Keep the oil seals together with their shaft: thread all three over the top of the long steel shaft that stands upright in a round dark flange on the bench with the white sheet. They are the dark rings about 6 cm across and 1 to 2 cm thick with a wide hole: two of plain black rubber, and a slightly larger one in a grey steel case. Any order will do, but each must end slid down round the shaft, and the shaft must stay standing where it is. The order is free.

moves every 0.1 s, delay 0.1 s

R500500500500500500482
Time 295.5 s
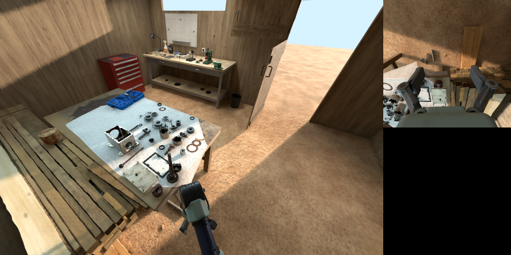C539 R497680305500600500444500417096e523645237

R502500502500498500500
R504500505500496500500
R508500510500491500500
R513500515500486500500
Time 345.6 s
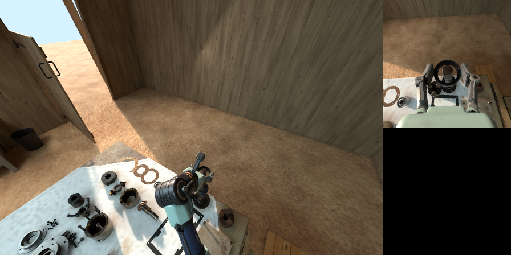C539 R510636336545558568583500444060e515642239

R500534500
R500533499
R500531500
R500528500
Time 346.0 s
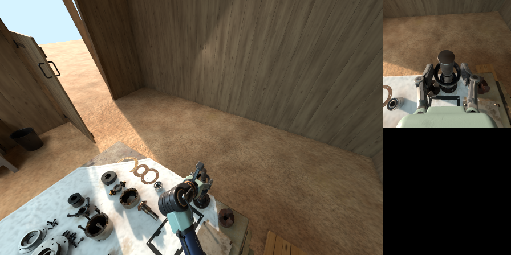C539 R510650336546557568583500444060e518645234

R500522500
R500515499
R500510499
R500506500
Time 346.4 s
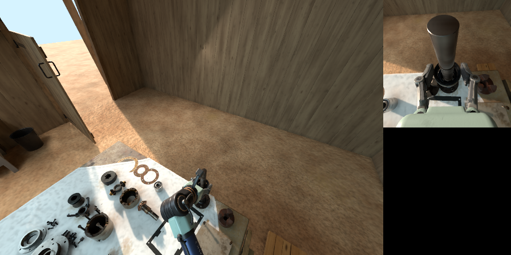C539 R510660335545557568583500445060e520647231

hold
hold
hold
R500500500500500500518
hold
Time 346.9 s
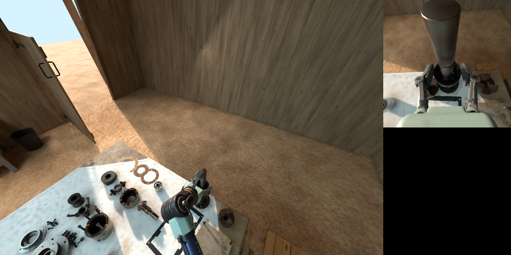C539 R510661336545558568583500445060e520647231

hold
hold
hold
hold
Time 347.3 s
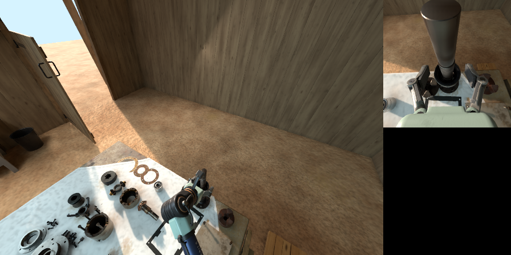C539 R510661336545558568583500445078e520647231

R498499498
R495498493
R490495485
R485493476
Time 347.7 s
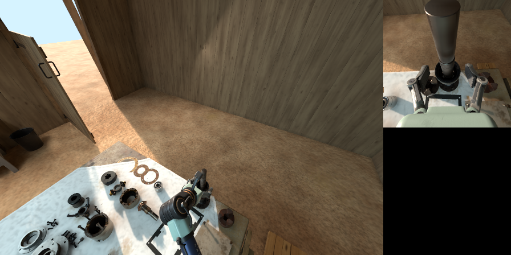C539 R508661333545558568583500445078e519647230

R481490471
R479488468
R479484470
R481482473
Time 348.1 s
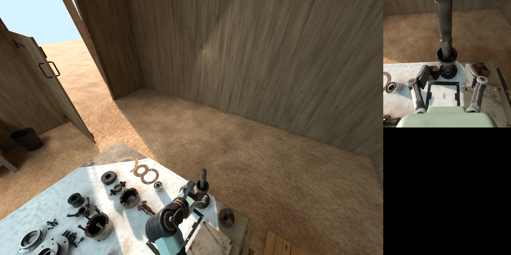C539 R500656321545557568583500445078e518649225

R485482478
R490486485
R495491492
R498496497
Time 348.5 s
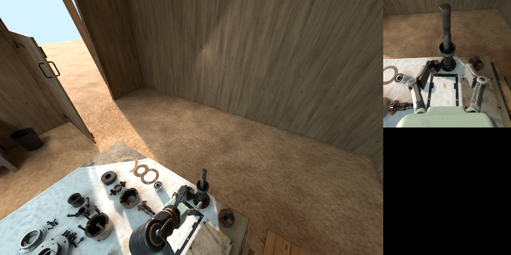C539 R495649313545557568583500445078e516649223

hold
hold
hold
hold
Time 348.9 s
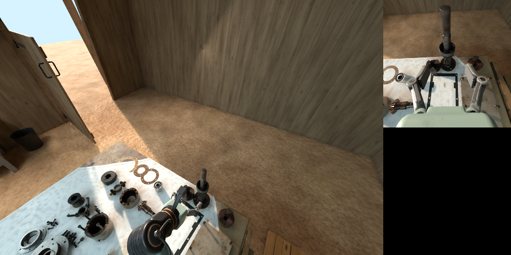C539 R495649313545558568583500445078e515649223

hold
hold
hold
hold
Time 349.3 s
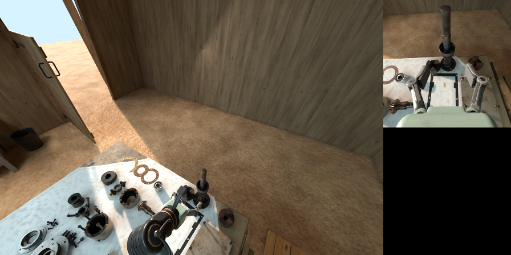C539 R495649313545558568583500445078e515649223

done
